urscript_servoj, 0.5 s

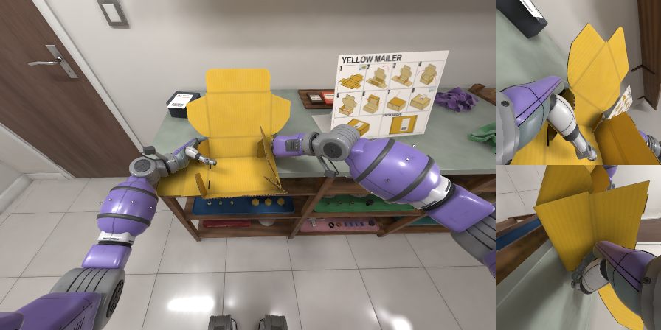R joints 69 47 -56 104 60 -39 -61, 580 -116 900, 72 -2 -69, -1 100 -4, 0, tips 15 38 124, 21 51 125, 4 49 125, -12 53 122. L joints 41 20 -4 82 97 -55 17, 559 103 923, -2 -100 -5, -99 2 12, 96, tips 14 19 119, 22 -111 121, 4 -113 122, -12 -113 119. Torso joints 437. Base. Head 0 50. Camera 161 0 1316, 64 0 -77, 0 -100 0
servoj([1.2023, 0.8253, -0.9736, 1.8098, 1.0474, -0.6842, -1.0695]) # right
rq_move(255) # right
set_thumb([0.015, 0.038, 0.124]) # right
set_index([0.021, 0.051, 0.125]) # right
set_middle([0.004, 0.049, 0.125]) # right
set_ring([-0.012, 0.053, 0.122]) # right
servoj([0.7070, 0.3433, -0.0710, 1.4373, 1.7011, -0.9518, 0.2901]) # left
rq_move(0) # left
set_thumb([0.014, 0.019, 0.119]) # left
set_index([0.022, -0.111, 0.121]) # left
set_middle([0.004, -0.113, 0.122]) # left
set_ring([-0.012, -0.113, 0.119]) # left
set_torso([0.437])
set_base([0.000, 0.000, 0.0000])
set_head([0.0000, 0.8736])

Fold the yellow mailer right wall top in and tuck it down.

servoj([1.2037, 0.8209, -0.9756, 1.8088, 1.0353, -0.6918, -1.0621]) # right
rq_move(254) # right
set_thumb([0.017, 0.059, 0.117]) # right
set_index([0.020, 0.040, 0.121]) # right
set_middle([0.005, 0.045, 0.123]) # right
set_ring([-0.012, 0.051, 0.122]) # right
servoj([0.7179, 0.3760, -0.1009, 1.4675, 1.6723, -0.9679, 0.4021]) # left
set_thumb([0.015, 0.017, 0.120]) # left
set_index([0.022, -0.107, 0.123]) # left
set_ring([-0.012, -0.113, 0.118]) # left
